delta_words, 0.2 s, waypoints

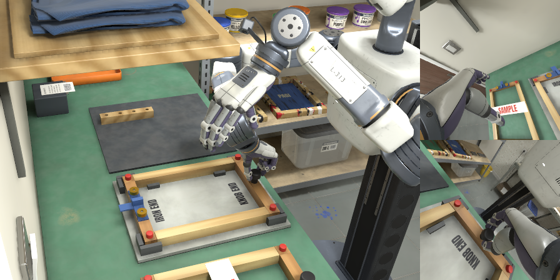R 169 849 1108, 1 100 -1, 76 0 65, 29, tips 15 25 125, 24 69 125, 7 68 125, -10 41 66, -22 39 59. L 63 513 798, 0 100 0, 83 0 56, 96, tips 15 12 123, 21 -106 124, 4 -106 125, -13 -107 122, -28 -104 102. Base. Camera 924, 3 56 83, 100 -5 0

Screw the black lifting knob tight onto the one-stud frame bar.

R right 0 ccw 8 close 3t500501500i500497500m500497500r500500500l500500500 L right 0 B500500500
